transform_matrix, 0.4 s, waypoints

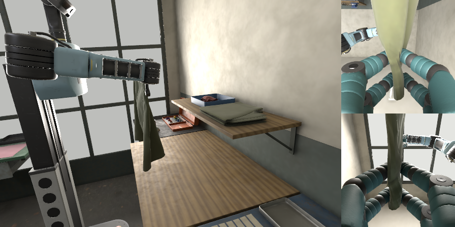R 396 -166 569, 1 100 -1, -100 1 0, 0, tips 20 -8 132, 19 8 133, -19 1 130, -19 -13 130. L 397 164 569, 0 -100 -8, 100 0 0, 0, tips 19 5 132, 19 -8 132, -19 -8 133, -19 8 133. Base. Camera 297 -990 589, 24 94 -25, 96 -27 -8
right matrix: 0.004 -1.000 0.006 0.396 -0.012 0.006 1.000 -0.166 -1.000 -0.004 -0.012 0.569; gripper: 0.000; thumb: 0.020 -0.008 0.132; index: 0.019 0.008 0.133; middle: -0.019 0.001 0.130; ring: -0.019 -0.013 0.130
left matrix: -0.003 1.000 -0.004 0.397 0.078 -0.004 -0.997 0.164 -0.997 -0.004 -0.078 0.569; gripper: 0.000; thumb: 0.019 0.005 0.132; index: 0.019 -0.008 0.132; middle: -0.019 -0.008 0.133; ring: -0.019 0.008 0.133
base: 0.000 0.000 0.000

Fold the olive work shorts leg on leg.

right matrix: 0.006 -1.000 -0.001 0.375 -0.084 -0.002 0.996 -0.166 -0.996 -0.006 -0.084 0.567; thumb: 0.019 0.016 0.118; index: 0.019 -0.028 0.108; middle: -0.019 -0.028 0.109; ring: -0.019 0.018 0.112
left matrix: 0.005 1.000 -0.011 0.377 0.216 -0.012 -0.976 0.166 -0.976 0.003 -0.216 0.567; thumb: 0.018 -0.020 0.117; index: 0.019 0.027 0.108; middle: -0.019 0.029 0.107; ring: -0.019 -0.028 0.107
base: 0.001 0.000 0.000
